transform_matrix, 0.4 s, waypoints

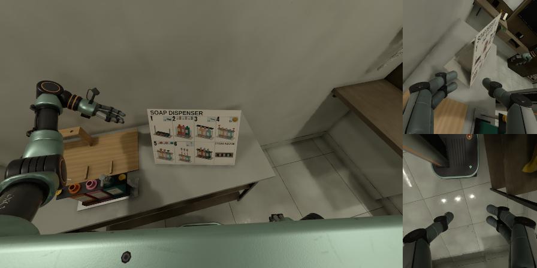R 129 -303 853, 0 0 -100, 100 0 0, 60, tips 0 -39 145, 12 38 146, -12 38 146. L 576 326 1056, 0 -78 -62, -81 -37 46, 45, tips 0 31 145, 12 -30 147, -12 -30 147. Base. Camera 123 -5 1580, 56 -3 -83, -5 -100 0
right matrix: 0.000 1.000 0.002 0.129 1.000 0.000 -0.001 -0.303 -0.001 0.002 -1.000 0.853; gripper: 0.060; thumb: 0.000 -0.039 0.145; index: 0.012 0.038 0.146; middle: -0.012 0.038 0.146
left matrix: 0.590 -0.807 0.003 0.576 -0.502 -0.370 -0.781 0.326 0.632 0.460 -0.624 1.056; gripper: 0.045; thumb: 0.000 0.031 0.145; index: 0.012 -0.030 0.147; middle: -0.012 -0.030 0.147
base: 0.000 0.000 0.000

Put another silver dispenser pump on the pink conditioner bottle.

right matrix: 0.000 1.000 0.002 0.129 1.000 0.000 -0.004 -0.302 -0.004 0.002 -1.000 0.853; index: 0.012 0.039 0.147; middle: -0.012 0.039 0.147
left matrix: 0.590 -0.807 0.002 0.577 -0.502 -0.369 -0.782 0.327 0.632 0.460 -0.623 1.056; index: 0.012 -0.031 0.146; middle: -0.012 -0.031 0.147
base: -0.033 0.085 -0.211
